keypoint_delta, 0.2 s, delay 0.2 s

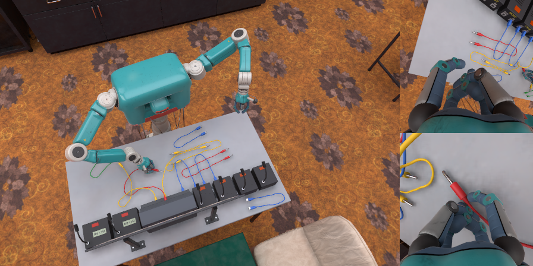R -278 1644 606, 48 87 -9, -85 49 20, 0, tips 0 18 96, 12 0 123, 0 -16 69, -12 0 123. L 258 1366 863, 1 91 -42, 0 -42 -91, 0, tips 0 -18 96, 12 0 123, 0 15 69, -12 0 123. Base. Camera 1659, 1 88 47, 100 -1 0

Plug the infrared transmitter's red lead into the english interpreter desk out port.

R500503501500500499500500499t500506489i501500501m500499507r501500499 L500500500t500494489i500500500m500500506r500500500 B500500500
